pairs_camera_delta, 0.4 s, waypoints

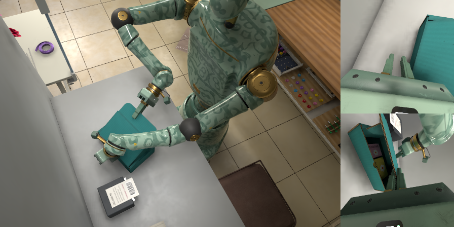R -150 11 1072, -59 81 0, -23 -17 -96, 2. L -287 183 1078, -45 34 83, 66 -49 56, 20. Base. Camera 1117, 8 -46 -88

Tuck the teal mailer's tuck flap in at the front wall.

R: position x=-2 y=+0 z=-4 rotation rx=-2.4 ry=-2.1 rz=+0.9 grip=-2 | base forward=+0 left=+0 turn_left=+0.0
